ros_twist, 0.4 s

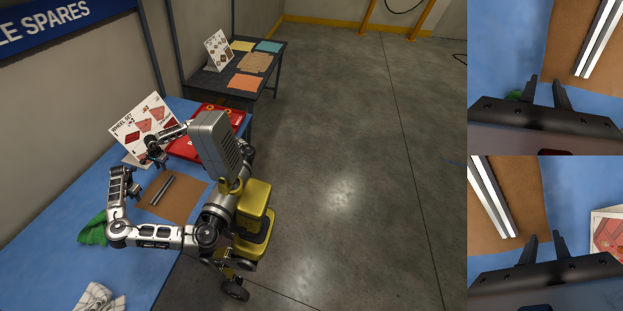R 516 -102 40, 0 0 -100, 100 0 0, 31. L 517 121 52, 0 0 -100, -100 -1 0, 31. Base. Camera -161 475 1005, 25 -63 -74, -93 -37 0

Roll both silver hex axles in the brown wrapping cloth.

right_twist: {linear: {x: 0.004, y: -0.002, z: -0.050}, angular: {x: 0.00, y: 0.00, z: 0.00}}
right_gripper: {position: 0.031}
left_twist: {linear: {x: 0.005, y: -0.004, z: -0.079}, angular: {x: 0.00, y: -0.01, z: 0.00}}
left_gripper: {position: 0.031}
cmd_vel: {linear: {x: 0.000, y: 0.000}, angular: {z: 0.000}}
